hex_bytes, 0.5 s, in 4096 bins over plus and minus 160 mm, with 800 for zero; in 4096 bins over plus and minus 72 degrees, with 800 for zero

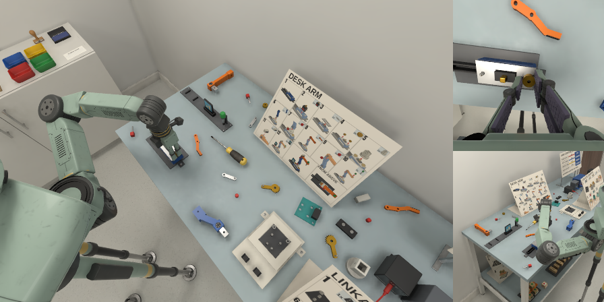R -249 730 426, 0 100 0, 74 0 -67, 22. Base. Camera 795, -5 86 50, 100 5 0

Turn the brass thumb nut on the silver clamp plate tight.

8097FE8018127FDE42FF2800800800
